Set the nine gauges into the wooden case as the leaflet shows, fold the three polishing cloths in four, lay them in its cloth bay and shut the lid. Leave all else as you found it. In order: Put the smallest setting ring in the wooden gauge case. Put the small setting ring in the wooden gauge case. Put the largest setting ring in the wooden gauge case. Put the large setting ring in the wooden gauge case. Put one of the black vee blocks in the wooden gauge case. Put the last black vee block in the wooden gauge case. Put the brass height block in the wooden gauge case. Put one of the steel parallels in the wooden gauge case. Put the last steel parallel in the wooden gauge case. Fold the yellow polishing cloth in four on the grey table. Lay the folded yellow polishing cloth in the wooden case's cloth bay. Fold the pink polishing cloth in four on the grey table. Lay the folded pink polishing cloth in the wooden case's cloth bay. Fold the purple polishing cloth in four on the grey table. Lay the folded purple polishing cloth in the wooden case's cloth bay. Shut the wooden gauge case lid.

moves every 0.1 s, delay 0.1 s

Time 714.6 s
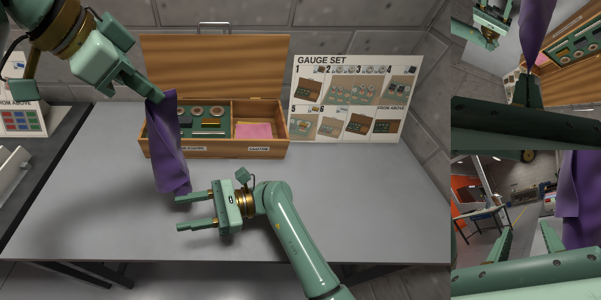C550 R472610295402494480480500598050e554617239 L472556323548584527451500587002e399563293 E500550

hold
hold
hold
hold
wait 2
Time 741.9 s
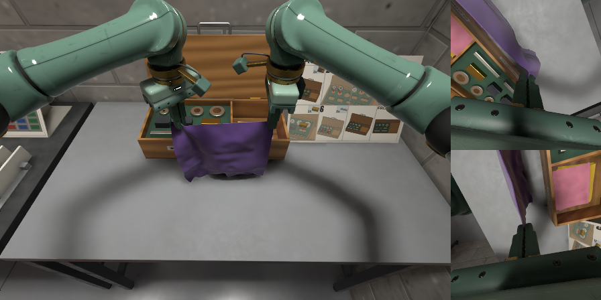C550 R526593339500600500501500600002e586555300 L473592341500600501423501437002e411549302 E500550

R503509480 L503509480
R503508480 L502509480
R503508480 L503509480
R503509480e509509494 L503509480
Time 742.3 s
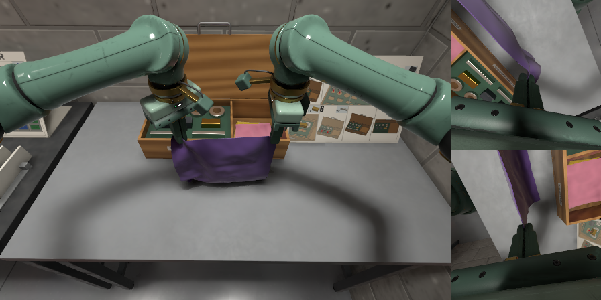C550 R528597331500600500501500600002e591557298 L474596333500600501423501436002e409551301 E500550

R503511479 L503510478500499500500
R503512478499500499500 L502512477499497500500
R502513477 L502513476499496500500
R502514475 L502514476500495500500
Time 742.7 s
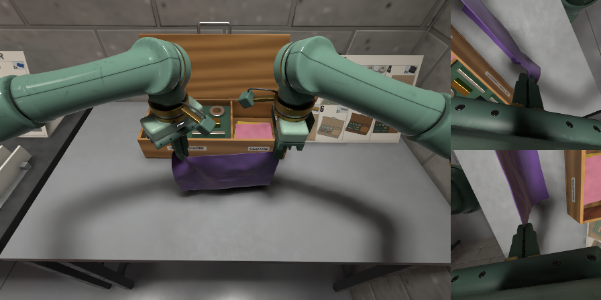C550 R529601322500600500501500600002e595561295 L475601324500600501425501434002e406553299 E500550

R503513476 L502513476500495500500
R503513476 L502513476500495500500
R502514475e507513490 L502514475499496500500
R502514476 L502514475499496500500
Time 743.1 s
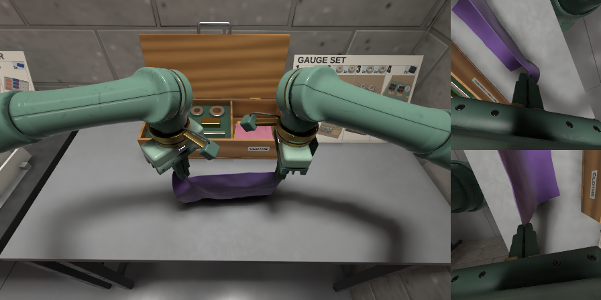C550 R530607312500600500501500600002e599565291 L476607314500600501430501429002e405556298 E500550

R502514477 L502513476500495500500
R502514476 L502514476500495500500
R502514477 L502514477500494500500e499513496
R502515477 L501515477499492500500
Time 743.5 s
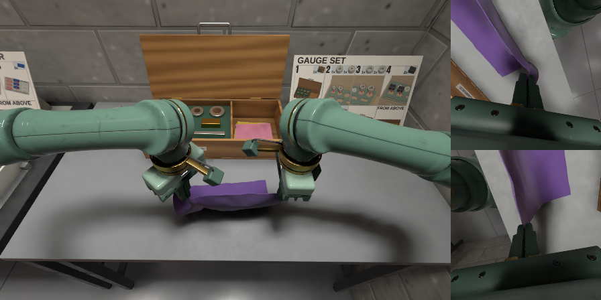C550 R530613302500600500501500600002e601570287 L477613304500600501435501424002e404561296 E500550

R501516477 L501515477499491500500
R501516478 L501515478500491500500
R501516478500500499500 L501516477500491500500
R501516477 L500516477500491500500
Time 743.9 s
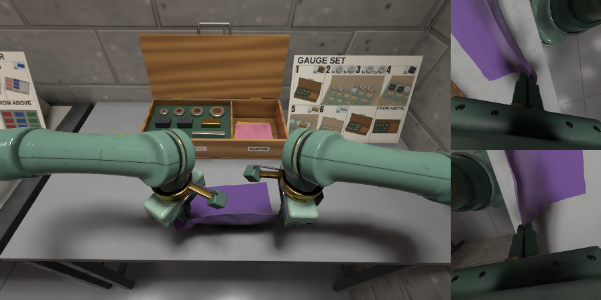C550 R531620293500600499501501600002e603575283 L477620295500600501445501416002e404565295 E500550

R501516477e502516488 L500515478500491500500
R501514479 L501514479500492500500
R501509486 L501509486500495500500
hold
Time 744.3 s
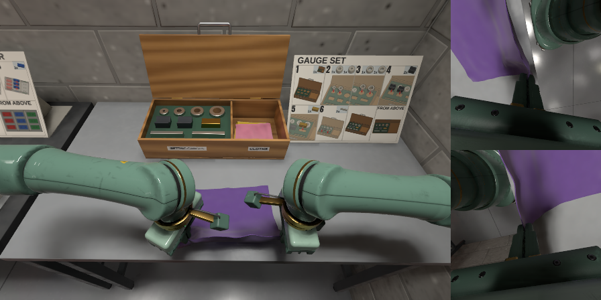C550 R531626284500600500501500600002e603580279 L477626286500600501455501410002e405569294 E500550

hold
hold
hold
hold
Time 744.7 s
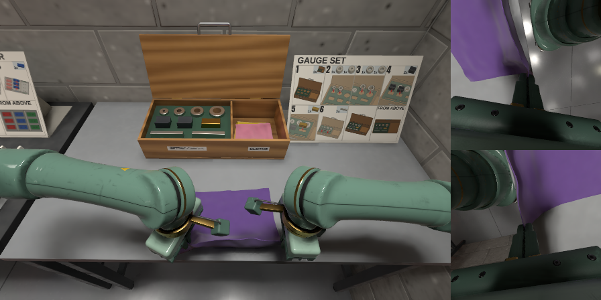C550 R531627284501600499501501600002e603580279 L477626286500600501456501410002e405569294 E500550

hold
hold
R500501514500498500500 L501501512500492500500
R500501527500497500500 L501502524500484500500
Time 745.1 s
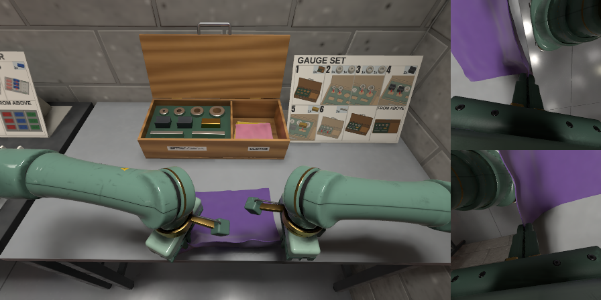C550 R531627284500600499500501600002e603580279 L477627286500600501457501410002e405569294 E500550

R500501534500497500500 L501503530500480500500
R501502534501497501500 L502503529500481499500
R501503533501497501500 L502504528501481499500
R500504531501497500500 L501504528501482500500e503503500
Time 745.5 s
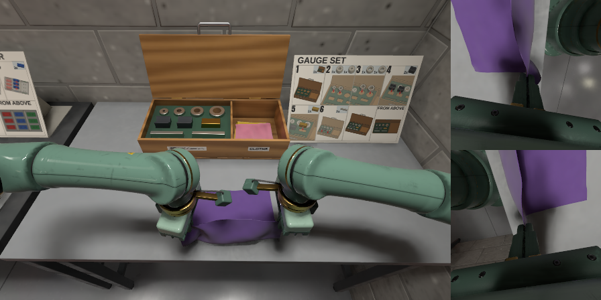C550 R532628298500600499496501600002e602579281 L478628298500600500483500402002e406568294 E500550

R499506530 L500507528501488500500
R499509528e490508502 L499510527
R499511526 L499512526
R499513523 L499513524
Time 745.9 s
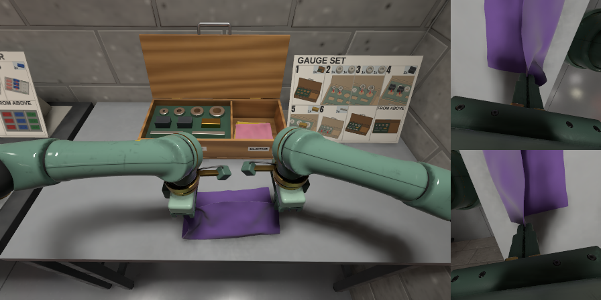C550 R531631310501600499494501600002e597581283 L478631310500600500497500400002e407571294 E500550

R499515521 L499514522
R499516519 L499516519
R499517517 L499516517
R500518515 L499517515
